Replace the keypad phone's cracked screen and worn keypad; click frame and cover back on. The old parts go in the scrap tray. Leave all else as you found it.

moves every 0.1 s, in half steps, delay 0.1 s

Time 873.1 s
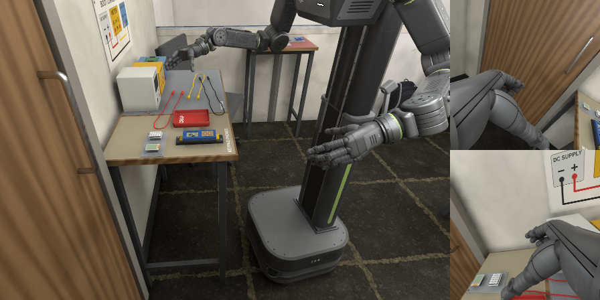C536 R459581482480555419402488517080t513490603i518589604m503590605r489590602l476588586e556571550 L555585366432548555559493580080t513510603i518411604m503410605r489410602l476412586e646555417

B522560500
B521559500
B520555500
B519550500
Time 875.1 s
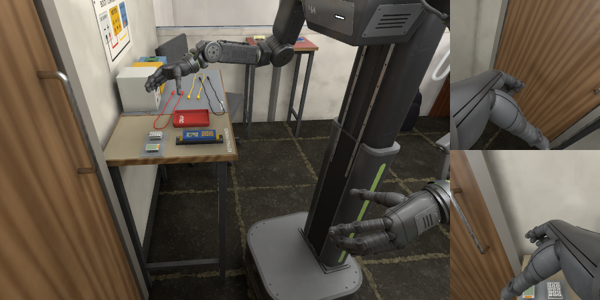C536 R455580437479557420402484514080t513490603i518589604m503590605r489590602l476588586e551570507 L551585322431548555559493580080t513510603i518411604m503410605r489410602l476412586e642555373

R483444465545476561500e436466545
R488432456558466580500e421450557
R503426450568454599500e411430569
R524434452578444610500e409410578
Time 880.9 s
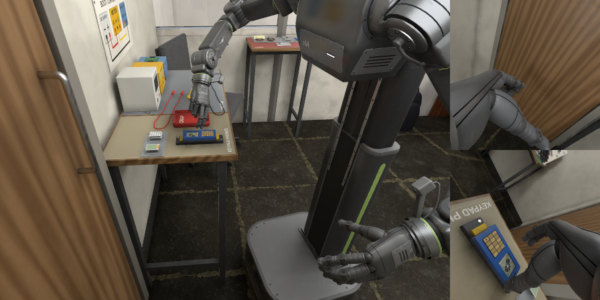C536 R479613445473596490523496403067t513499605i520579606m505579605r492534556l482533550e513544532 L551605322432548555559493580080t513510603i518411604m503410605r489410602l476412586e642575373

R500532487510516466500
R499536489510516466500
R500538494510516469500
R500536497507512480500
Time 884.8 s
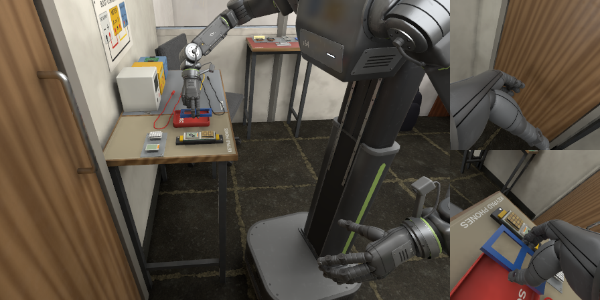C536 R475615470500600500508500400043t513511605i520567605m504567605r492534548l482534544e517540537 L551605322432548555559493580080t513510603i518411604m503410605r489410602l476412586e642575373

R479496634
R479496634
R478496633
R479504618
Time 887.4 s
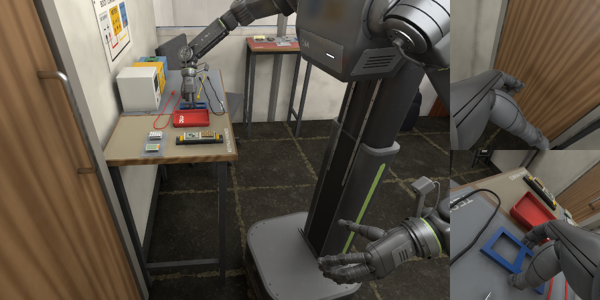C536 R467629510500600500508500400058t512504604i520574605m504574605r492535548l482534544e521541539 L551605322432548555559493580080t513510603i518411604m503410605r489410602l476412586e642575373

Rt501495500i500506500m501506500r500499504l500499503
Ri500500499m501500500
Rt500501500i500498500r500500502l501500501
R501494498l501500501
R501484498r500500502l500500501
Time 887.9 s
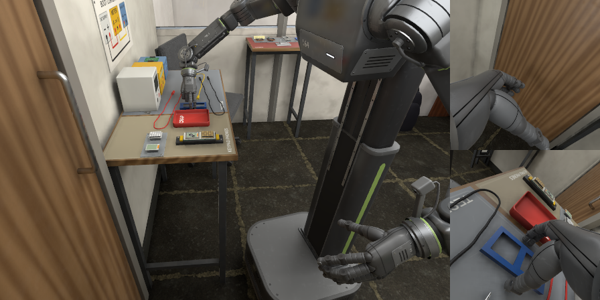C536 R467629510500600500508500400067t513499604i520579605m505579605r492534553l482533547e521541539 L551605322432548555559493580080t513510603i518411604m503410605r489410602l476412586e642575373

R503472500r500500502l500500501
R503466500l500500501
R503464500r500500502l500500501
R501474498l500500501
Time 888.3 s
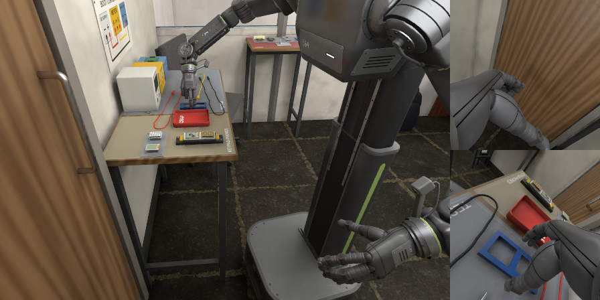C536 R468624510500600500508500400066t513499604i520578605m505579605r492533555l482533549e522538541 L551605322432548555559493580080t513510603i518411604m503410605r489410602l476412586e642575373

Rl500500501
hold
Rl501500501
hold
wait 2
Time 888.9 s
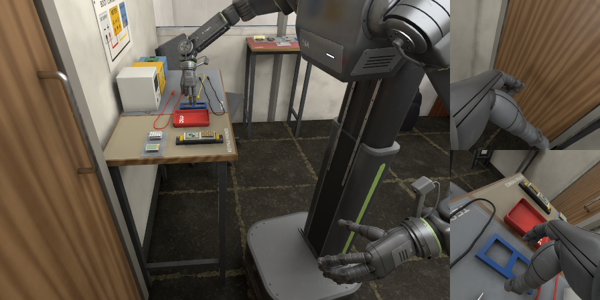C536 R468622510500600500508500400066t513499604i520578605m505579605r492533556l482533550e523537541 L551605322432548555559493580080t513510603i518411604m503410605r489410602l476412586e642575373

hold
R503498497
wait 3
Rt500501500
Rt500500501i499502500m500495499
Rt500496500i497505500m499478492
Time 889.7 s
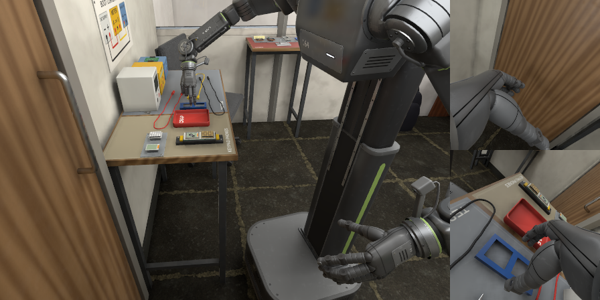C536 R468622510500600500508500400066t513500604i520578605m505578605r492533556l482533550e523537541 L551605322432548555559493580080t513510603i518411604m503410605r489410602l476412586e642575373

Rt500492500i495508499m499465477
Rt500491499i494508499m500466466
Rm501480467
Rm501493480
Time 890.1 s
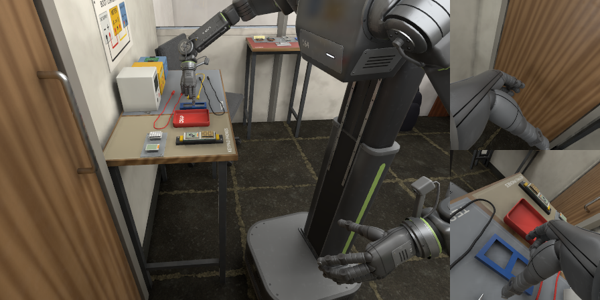C536 R468622510500600500508500400060t513491604i513588604m505538572r492533556l482533550e523537541 L551605322432548555559493580080t513510603i518411604m503410605r489410602l476412586e642575373

hold
Rm500500497
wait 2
R503488484t500506501i500498501
R504478464t500509499i500493498
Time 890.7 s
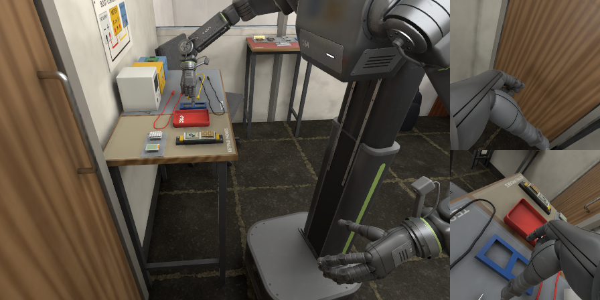C536 R468622510500600500508500400059t513490603i513587605m505537563r492533556l482533550e523537542 L551605322432548555559493580080t513510603i518411604m503410605r489410602l476412586e642575373

R506478437t500512494i500488492
R509486414t500513488i500488488
R510492401t500511488i500490488
R509496396t500506498i500497500r500500499
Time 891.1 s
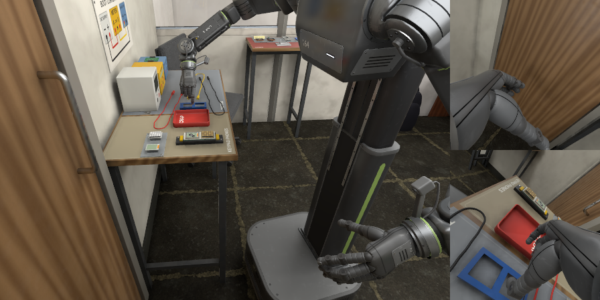C536 R469619499500600500508500400036t513506596i513572596m505537563r492533556l482533550e522536541 L551605322432548555559493580080t513510603i518411604m503410605r489410602l476412586e642575373

R511496394t500513498i501487497m500500498r500500498l500500498
R511496394t500502498i500498498m500499500r500501500l499500500
R512496395t500508496i501492496m500500499r500500499l500500499
R512496395t500495498i500505499m500500501r500500501l500500501
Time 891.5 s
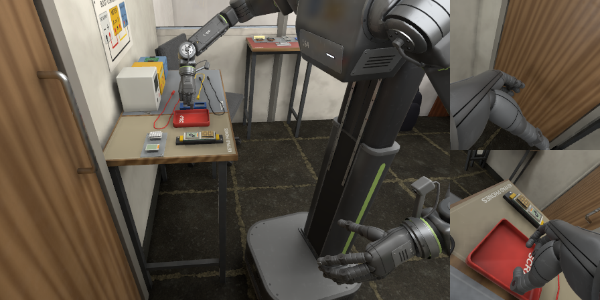C536 R470619480500600500508500400022t513515592i513564592m505536562r492534555l482533549e518539538 L551605322432548555559493580080t513510603i518411604m503410605r489410602l476412586e642575373

R512496395t500496499
R511496394
R511496397
R511496397
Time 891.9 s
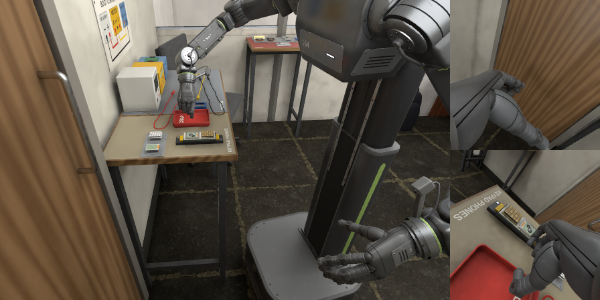C536 R472618461500600500508500400028t513511591i513567592m505537562r492534556l482533550e512543532 L551605322432548555559493580080t513510603i518411604m503410605r489410602l476412586e642575373

R511500402
R509506411
R506518440e473514464
R504528470e485516474
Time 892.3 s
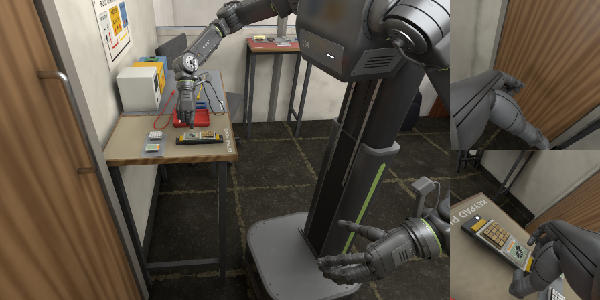C536 R474619446500600500508500400028t513511591i513567592m505537563r492534556l482533550e507547526 L551605322432548555559493580080t513510603i518411604m503410605r489410602l476412586e642575373

R502530491e493510486
R503528500e499514492
R502524501
R503520500
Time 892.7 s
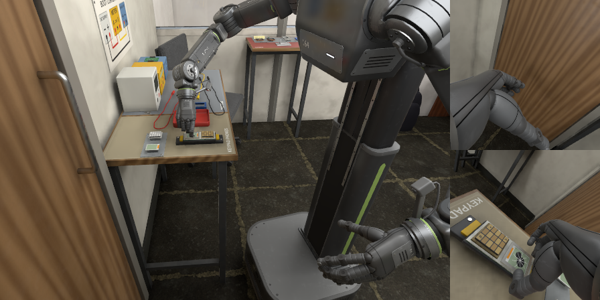C536 R474624442500600500508500400028t513511591i513567592m505537563r492534556l482533550e505549522 L551605322432548555559493580080t513510603i518411604m503410605r489410602l476412586e642575373

R503514500
hold
hold
hold
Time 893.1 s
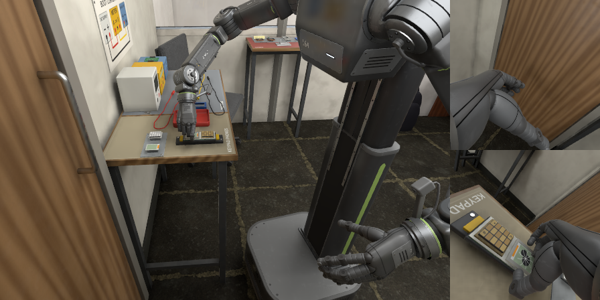C536 R474627442500600500508500400028t513511591i513567592m505537563r492534556l482533550e505551521 L551605322432548555559493580080t513510603i518411604m503410605r489410602l476412586e642575373

hold
hold
R502498501
R500498503
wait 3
Rt500503500i500497500
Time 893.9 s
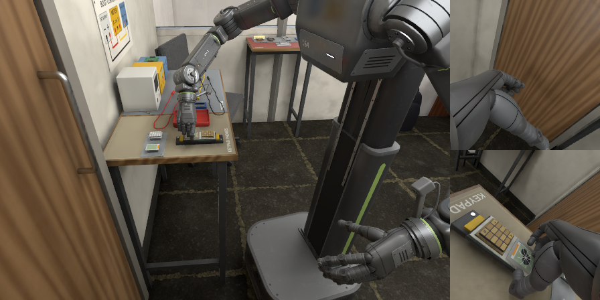C536 R474626443500600500508500400028t513511591i513567592m505537563r492534556l482533550e505550522 L551605322432548555559493580080t513510603i518411604m503410605r489410602l476412586e642575373

Rt500505500i500495500
Ri500495500
Rt500504500
Rt500505499i501494498m500500499r500500499l500500499
Rt501512497i502487495m500500497r500500497l501500498
Rt501513496i502485494
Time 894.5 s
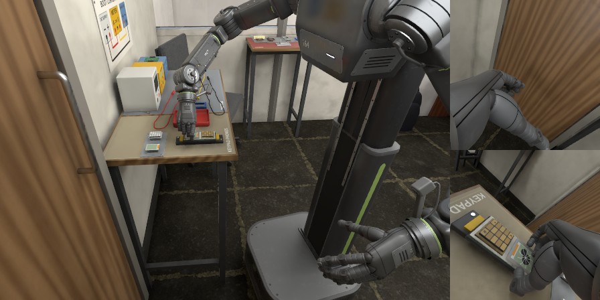C536 R474626443500600500508500400022t513515591i514563591m505537562r492534555l482533549e505550522 L551605322432548555559493580080t513510603i518411604m503410605r489410602l476412586e642575373

R503498500t501512497i502488496m500500497l501500498
R503494500t501514496i502486495m500500497r500500498l500500498
R503492500i503485495r500500498l500500498
R503488500t502516495i503484494m500500497r500500498l500500498
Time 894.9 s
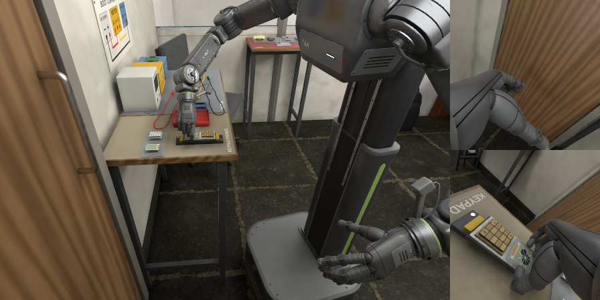C536 R474626443500600500508500400021t513516591i513563592m505537558r492534552l482533547e505550522 L551605322432548555559493580080t513510603i518411604m503410605r489410602l476412586e642575373

R503486500t502517494i503482493r500500498
R503484500t502518493i503481492m500500498r500500498l500501498
R503482500t502519492i503480490m500500498r500501498
R502484501
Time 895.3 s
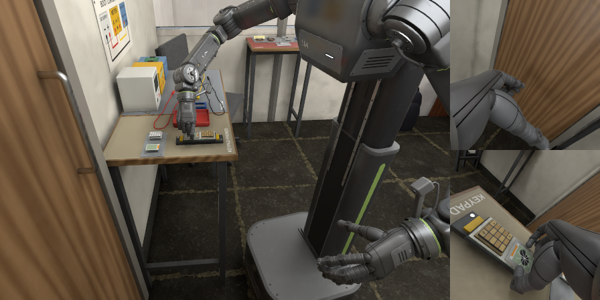C536 R474624443500600500508500400021t514516592i514562593m505537555r492533550l482534545e505549522 L551605322432548555559493580080t513510603i518411604m503410605r489410602l476412586e642575373

R503482503
R506476508t501520492m500501499r500501499l500501499
R524476536
R544482566
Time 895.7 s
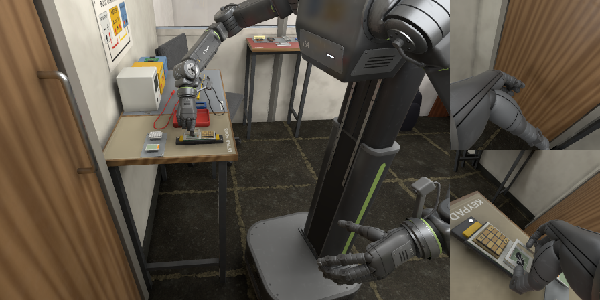C536 R474621444500600500508500400022t514515592i513562592m505537554r492535548l482535544e507547525 L551605322432548555559493580080t513510603i518411604m503410605r489410602l476412586e642575373

R562488591m500500499r499501499
R570492600
R573496603
R571500602
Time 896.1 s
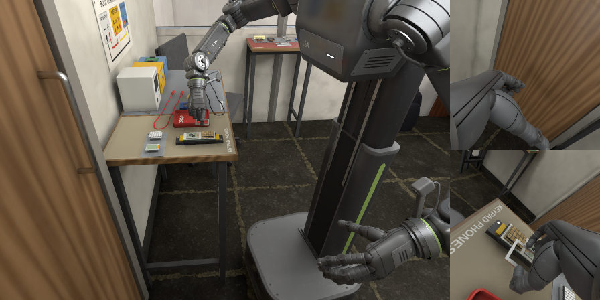C536 R485619459499600500508500400022t514516592i513562592m505538553r491536547l482535543e518540538 L551605322432548555559493580080t513510603i518411604m503410605r489410602l476412586e642575373

R560512584
R545526564
R528536539
R513540519
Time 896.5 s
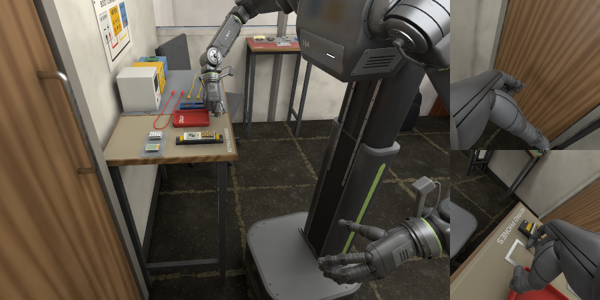C536 R495621473499600500508500400022t514516592i513562592m505538553r491536547l482535543e527535544 L551605322431548555559493580080t513510603i518411604m503410605r489410602l476412586e642575373

R503538505
R500536500
R500534500
R501532498
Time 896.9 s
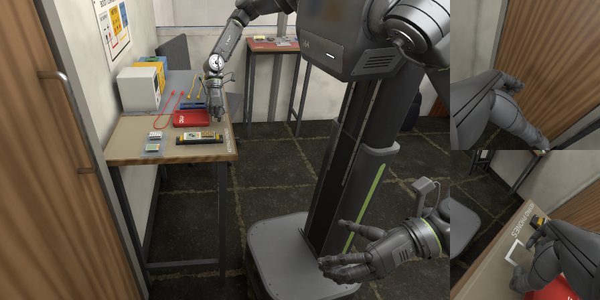C536 R496628475500600500508500400022t514516592i513562592m505538553r491536547l482535543e526537543 L551605322432548555559493580080t513510603i518411604m503410605r489410602l476412586e642575373

hold
R501510498
hold
hold
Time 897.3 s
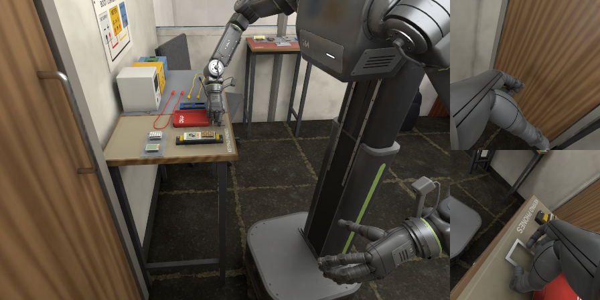C536 R496632475500600500508500400022t514516592i513562592m505538553r491536547l482535543e525540542 L551605322432548555559493580080t513510603i518411604m503410605r489410602l476412586e642575373

hold
Rt500511497i502489496
Rt501500500i500499500
Rt500499500i500501500
R500500500t500498500i500502500
hold
Ri500502500
hold
R501498498m500499502r500500501l500500501
R501486498t500501499m500500505r500499504l500499503
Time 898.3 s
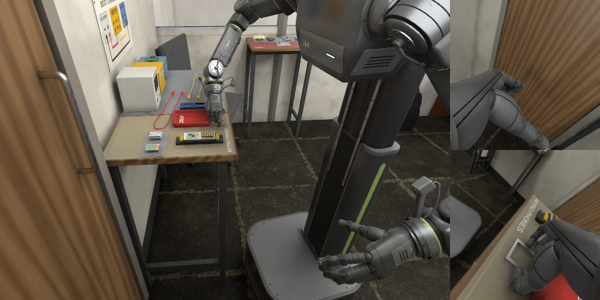C536 R496632475500600500508500400025t514513592i513565592m505538553r491536547l482535543e525540542 L551605322432548555559493580080t513510603i518411604m503410605r489410602l476412586e642575373

R500466500t499501499i500500499m500500506r500499503
R497450495m500500505r500499505l501498504
R490440484i500499499m500500505r500499504l500500503
R475448458r500499504
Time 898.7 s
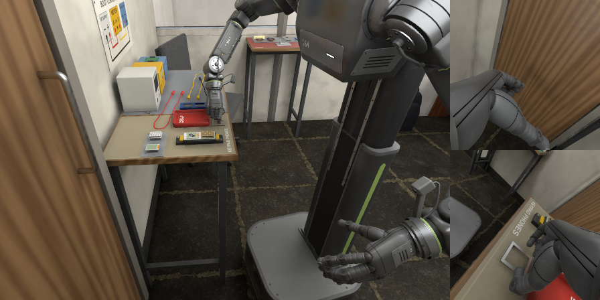C536 R495626474500600500508500400024t513514591i513565592m505537559r491534552l482533547e526536543 L551605322432548555559493580080t513510603i518411604m503410605r489410602l476412586e642575373

R452468426r500500502l500500501
R436486402m500500501e432540448
R426494389l501500501
R426496389l501500501
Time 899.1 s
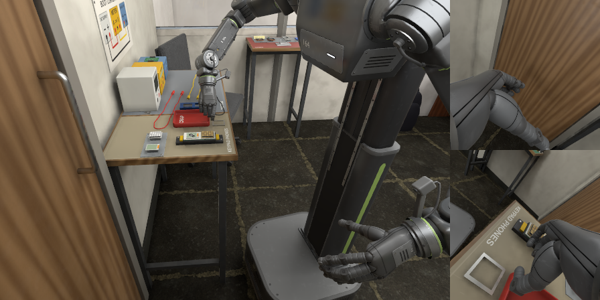C536 R487621461500600500508500400023t513514591i513564591m505537562r491534555l482533549e516542536 L551605322432548555559493580080t513510603i518411604m503410605r489410602l476412586e642575373

R430498394
R446508415
R467524449l500499501
R488534477
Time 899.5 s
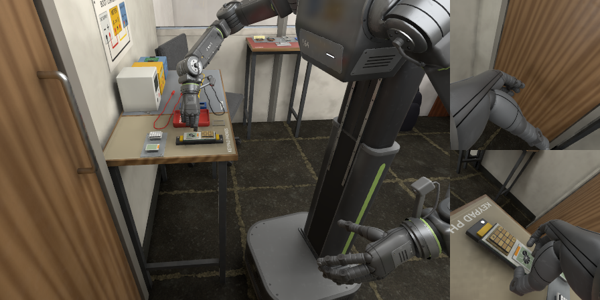C536 R475621444501600500508500400023t513515591i513564591m505537562r491534555l482533550e506548523 L551605322432548555559493580080t513510603i518411604m503410605r489410602l476412586e642575373

R498532493
R503520500
R502510501
hold
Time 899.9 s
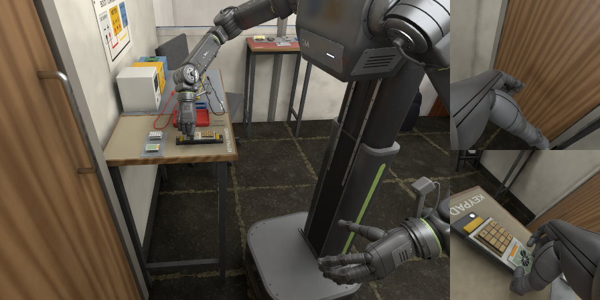C536 R474626442500600500508500400023t513515591i513564591m505537562r491534555l482532550e505551521 L551605322432548555559493580080t513510603i518411604m503410605r489410602l476412586e642575373

hold
Rt500502500i500497500
Rt501505500i501495500
Ri500500501
Rt500501499i500497499l500500499
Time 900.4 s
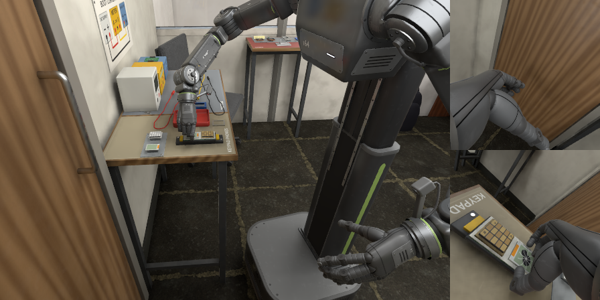C536 R474627442500600500508500400020t514517591i514563592m505537562r491534555l482532550e505551521 L551605322432548555559493580080t513510603i518411604m503410605r489410602l476412586e642575373

Rt500502499i501496498m500500498r500500498l500500498
Rm500500497l501500498
Rt500503500i501495499r500500498l501500498
Rt500504500i500497500m500500497r500500498l501501498
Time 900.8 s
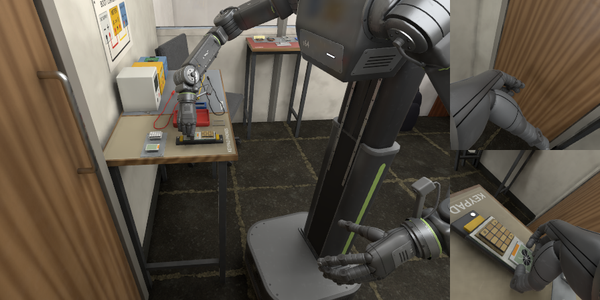C536 R474627442500600500508500400018t514518590i514560590m505537560r491534553l482533548e505551521 L551605322432548555559493580080t513510603i518411604m503410605r489410602l476412586e642575373

Ri500497500
R500496500r500501498l500501499
R500488500t501504499i501496499m500500499
R500474503t501506499i501494499m500500499r500501498l500500499
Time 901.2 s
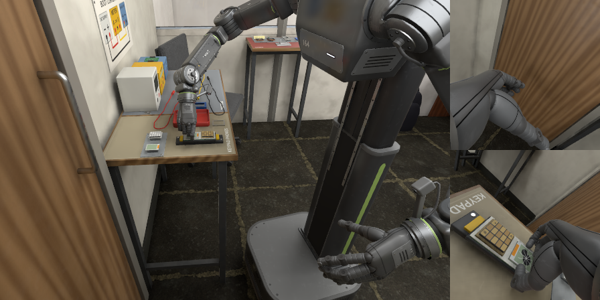C536 R474626443500600500508500400018t513518591i514560591m505537557r492535551l482534547e505550522 L551605322432548555559493580080t513510603i518411604m503410605r489410602l476412586e642575373

R498462512500502500500t501506498i501493498m500500498l500500498
R492466535500512500500t501507498m500500498r500501498
R484478560500524500500t500509497i501492497m500500498
R476488584500536500500i501491497m500500498r500501498l500501499
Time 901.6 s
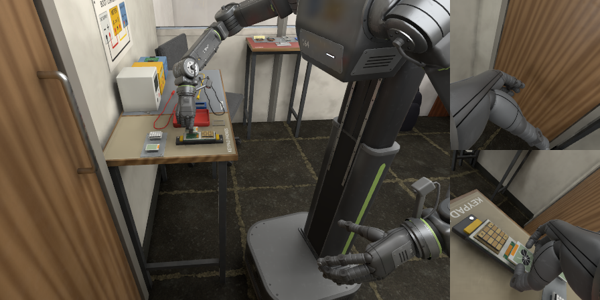C536 R472621448500600500502500400018t514518591i514560591m505537555r492536549l482534545e508547526 L551605322432548555559493580080t513510603i518411604m503410605r489410602l476412586e642575373

R472494599500542500500m500501498l500501499
R468496606500544500500
R468496606500544500500
R468496604500542500500
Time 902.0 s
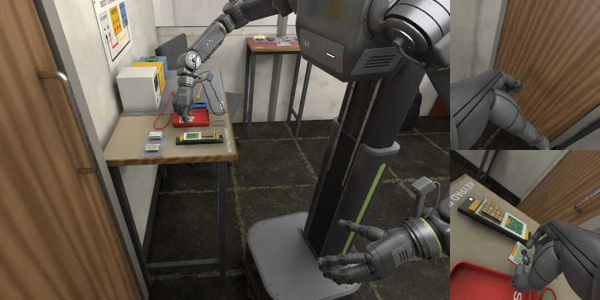C536 R467620463500600500479500402018t514518591i514560591m505538553r492536548l482535544e514543533 L551605322432548555559493580080t513510603i518411604m503410605r489410602l476412586e642575373

R473498595500538500500
R481512570500528500500
R489524541502516501500
R497524516
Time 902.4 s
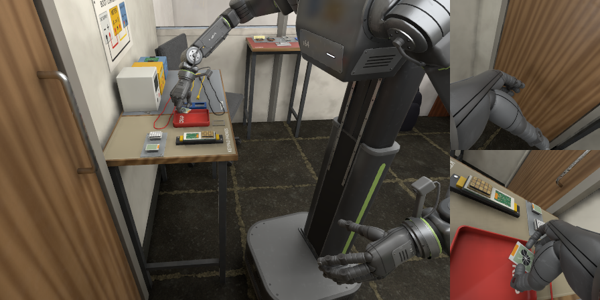C536 R463622479500600500458500409018t514518591i514560591m505538553r492536548l482535544e520539539 L551605322432548555559493580080t513510603i518411604m503410605r489410602l476412586e642575373

hold
R500504500
hold
hold
R504508501500502500500
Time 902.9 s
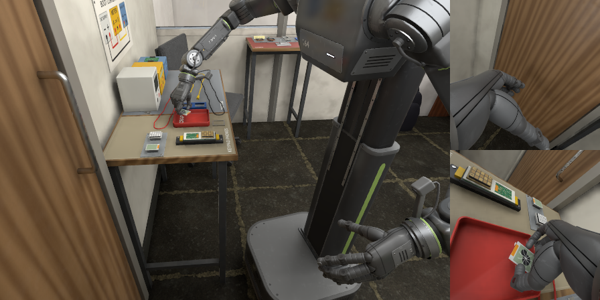C536 R462623480500600500457500410018t514518591i514560591m505538553r492536548l482535544e520539539 L551605322432548555559493580080t513510603i518411604m503410605r489410602l476412586e642575373

R506520502
R505526504500502500500
R502528501
R500526500
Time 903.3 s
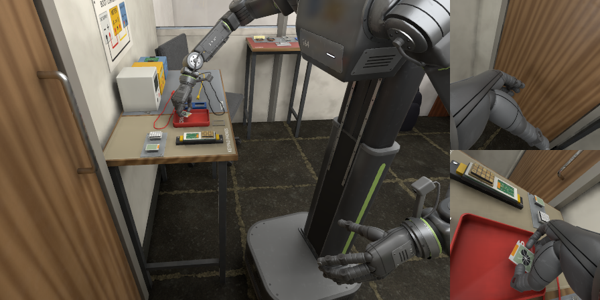C536 R463627480500600500456500410018t514518591i514560591m505538553r492536548l482535544e520541538 L551605322432548555559493580080t513510603i518411604m503410605r489410602l476412586e642575373

R501524498
R501516498
hold
hold
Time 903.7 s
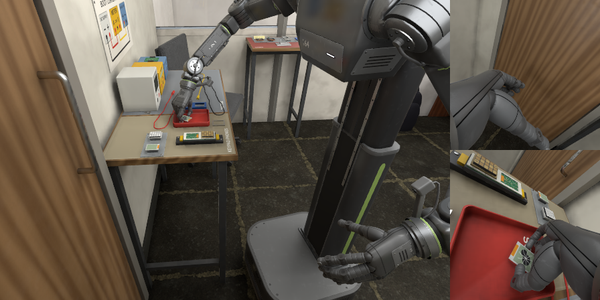C536 R463631480500600500456500410018t514518591i514560591m505538553r492536548l482535544e519543537 L551605322432548555559493580080t513510603i518411604m503410605r489410602l476412586e642575373

hold
Rt500507498i501493498r500500499l500500499
Rt500502499i500497499
Rt500499500i500501500r500500501l500500501
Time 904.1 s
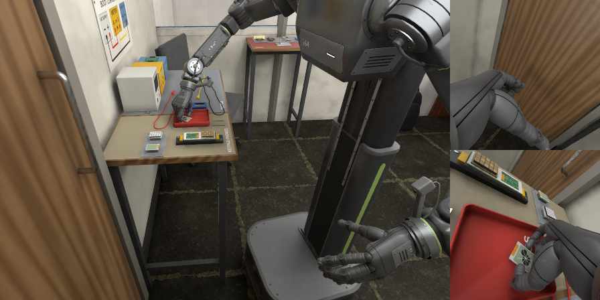C536 R463631480500600500456500410018t514518591i514560591m505538553r492536547l481535543e519543537 L551605322432548555559493580080t513510603i518411604m503410605r489410602l476412586e642575373

Rt500498500i500502500r500500501l500500501
Rt500497500i500503500
Rt499496500i499505500m500499503r500500501l501499502
Rm500499506r500500503l501499503
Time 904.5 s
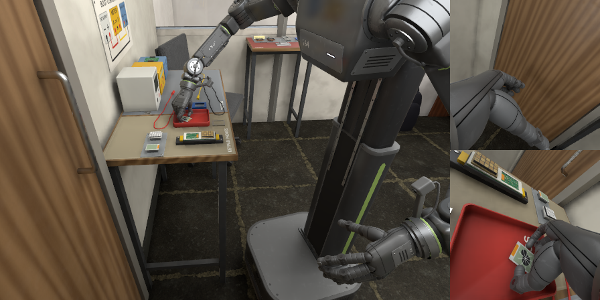C536 R463631480500600500456500410022t513515591i514563591m505538554r492536549l482534544e519543537 L551605322432548555559493580080t513510603i518411604m503410605r489410602l476412586e642575373

Rt500498500m500499506r500498505l500500503
Ri500501500m500500505r500499503l500500503
Rm500500503
R501494498m500500502r500500502
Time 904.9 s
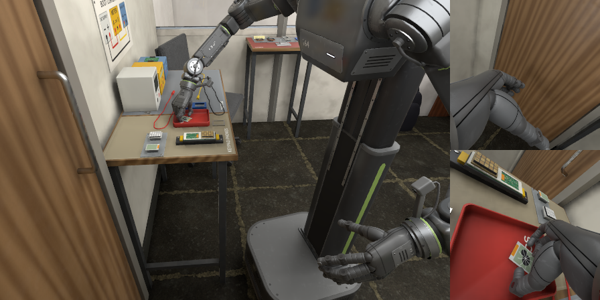C536 R463631480500600500456500410025t513513591i513565591m505537560r492535553l482534548e519543537 L551605322432548555559493580080t513510603i518411604m503410605r489410602l476412586e642575373

R503476500l500500501
R501456498m500500501
R498442493500498500500
R494440479500496500500r500499501
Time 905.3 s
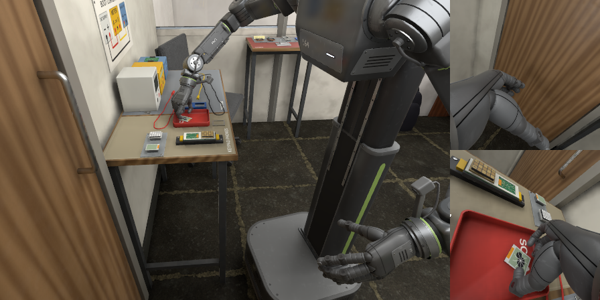C536 R463625480500600500457500410025t513513591i513566591m505537562r492534554l482534549e520540539 L551605322432548555559493580080t513510603i518411604m503410605r489410602l476412586e642575373

R480456449500486500500e472492484
R469476416500474500500l501499501e447516458
R458490392500466500500e429532435
R453494379500464500500e425542419
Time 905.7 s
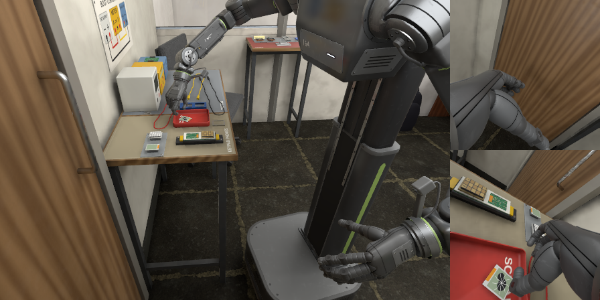C536 R459619470500600500466500406025t513513591i513566591m505537562r492534555l482533550e516540536 L551605322431548555559493580080t513510603i518411604m503410605r489410602l476412586e642575373

R451494375500464500500
R452494374500464500500
R452494374500464500500
R455496376500464500500
